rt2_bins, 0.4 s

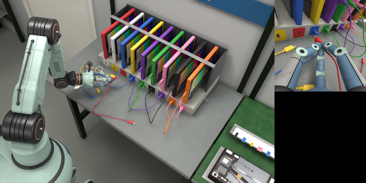R 482 56 85, 75 -59 -29, -65 -74 -18, 0, tips 0 -5 149, 6 4 149, -5 5 149. Base. Camera -179 -655 1205, 48 38 -79, 61 -79 -1

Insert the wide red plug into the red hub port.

0 137 131 120 96 137 142 245 128 128 128 128 128 128 128 128 128 128 128 128
